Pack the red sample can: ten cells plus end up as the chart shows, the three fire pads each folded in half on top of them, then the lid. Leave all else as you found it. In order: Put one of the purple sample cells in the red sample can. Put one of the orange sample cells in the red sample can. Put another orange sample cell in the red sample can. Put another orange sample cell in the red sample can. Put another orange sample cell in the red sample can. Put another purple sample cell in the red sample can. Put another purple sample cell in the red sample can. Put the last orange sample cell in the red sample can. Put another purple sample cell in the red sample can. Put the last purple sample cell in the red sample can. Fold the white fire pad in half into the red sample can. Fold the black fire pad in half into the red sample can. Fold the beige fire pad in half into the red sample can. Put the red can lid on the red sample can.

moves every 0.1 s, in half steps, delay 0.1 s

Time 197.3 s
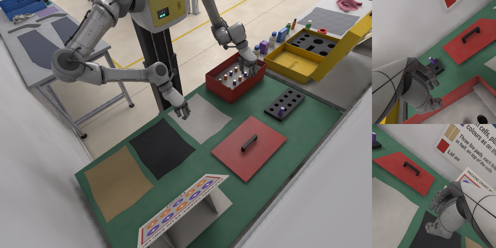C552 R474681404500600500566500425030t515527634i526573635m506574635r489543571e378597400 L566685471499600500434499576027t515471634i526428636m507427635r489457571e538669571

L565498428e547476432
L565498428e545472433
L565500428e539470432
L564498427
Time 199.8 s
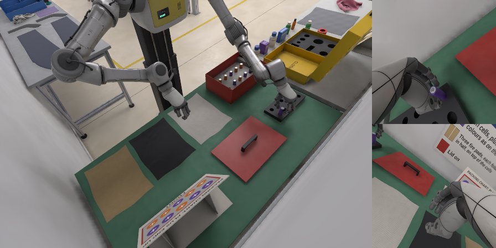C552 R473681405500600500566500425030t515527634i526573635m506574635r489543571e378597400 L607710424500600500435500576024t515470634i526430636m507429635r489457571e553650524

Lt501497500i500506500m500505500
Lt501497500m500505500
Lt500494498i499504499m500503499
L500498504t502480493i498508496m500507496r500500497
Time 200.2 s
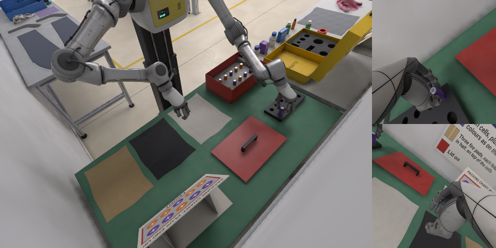C552 R473681405500600500566500425030t515527634i526573635m506574635r489543571e378597400 L607710424500600500435500576015t516466635i526435636m507434636r489457571e553650524

Lt503471488i497512495m499511494
Lt503475490m499510495r500500497
Lt502475490i498514495m499511495r500500497
Lt502474489i498516494m500512494r500500497
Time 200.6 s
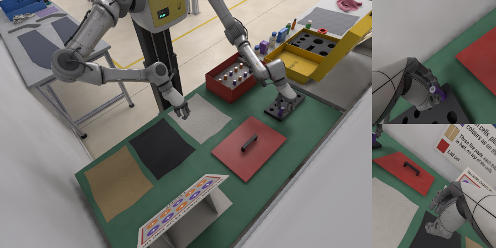C552 R473681405500600500566500425030t515527634i526573635m506574635r489543571e378597400 L607710424500600500435500576012t516462633i526434635m506434635r489457567e553651524

Lt502475490m500512495r500500497
Lt502475490i497515495r500499497
Lt502476491m499511495r500499497
Lt502477491i497514495r500499497
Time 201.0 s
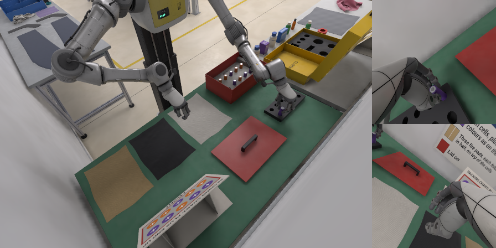C552 R473681405500600500566500425030t515527634i526573635m506574635r489543571e378597400 L607710424500600500435500576011t516462633i527434636m506435635r489456563e553651524

L499496503t501478491i497513495m500510495
Lt501479492m500509496r500499498
L500496504t501480492
Lt501480493r500498499
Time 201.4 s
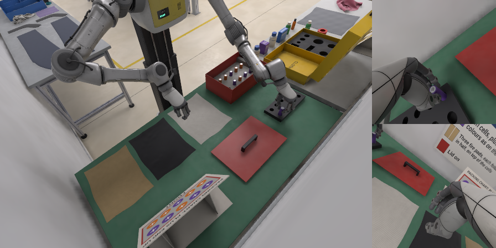C552 R473681405500600500566500425030t515527634i526573635m506574635r489543571e378597400 L607710424500600500435500576011t516463633i526434635m506435635r489455561e553651524

Lt501480493
L499496503t501479492
L499490503t501479492
L499480503t501479492
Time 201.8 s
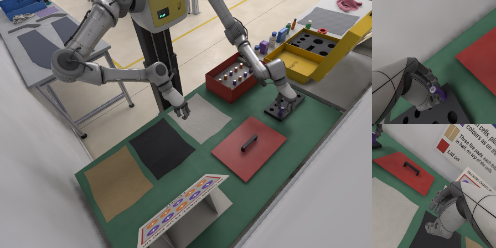C552 R473681405500600500566500425030t515527634i526573635m506574635r489543571e378597400 L607710425500600500435500576012t516463634i526435635m506435634r489453560e553651524

L500472504t501478492
L500466504t501478491
L499462503t501478491e516490500
L499454503t501478492
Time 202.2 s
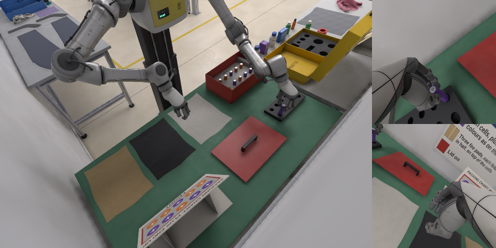C552 R473681405500600500566500425030t515527634i526573635m506574635r489543571e378597400 L607704425500600500434500576011t516463633i526435635m506435634r489453560e554651525

L499440503t501478492i497514495
L498426505t501477492m500510496
L490418510t501477491
L479416519t501478491m500509496
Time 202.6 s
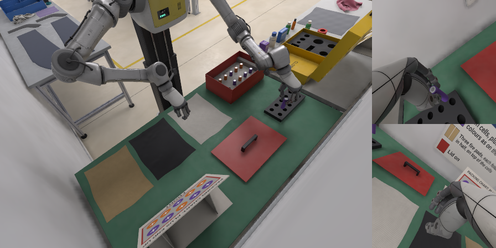C552 R474681405500600500566500425030t515527634i526573635m506574635r489543571e378597400 L606691425501600499434501576011t516463634i526434635m506435635r489453560e558649527

L467426530t500479492i497513495
L455438542t500479492
L443456553t500479492
L436472557t500479492
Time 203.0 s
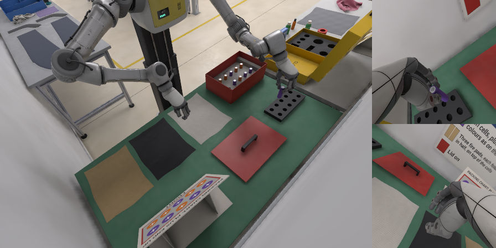C552 R473681405500600500566500425030t515527634i526573635m506574635r489543571e378597400 L598676432501600499435501576012t516463634i525434635m506435635r489453560e559651532

L432486559t500479492
L431496560t500479492e478528542
L431500560t500479492
L432500562t500479492
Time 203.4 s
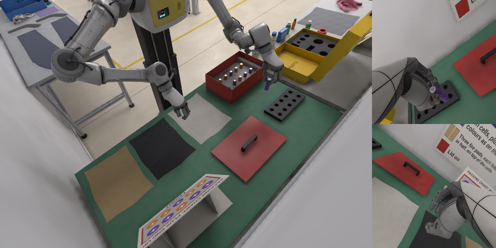C552 R473681405500600500566500425030t515527634i526573635m506574635r489543571e378597400 L584673444501600499434501576012t516463634i525434635m506435635r489453560e554658542

L432502562t500479492
L429502561t499479492
L429500561t499479492
L429500561t499479492
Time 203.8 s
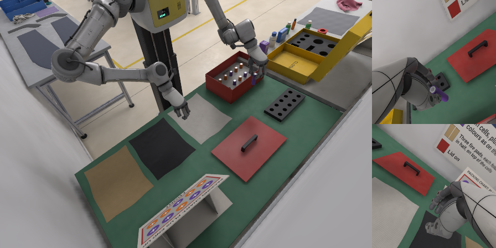C552 R473681405500600500566500425030t515527634i526573635m506574635r489543571e378597400 L569674457501600499434501576012t516463634i525434635m506435635r489453560e546665552

L432502562t499479492e468520541
L432502562t499479492e466518542
L432508562t499479492e461518545
L434520558t499479492i498514495e457516550
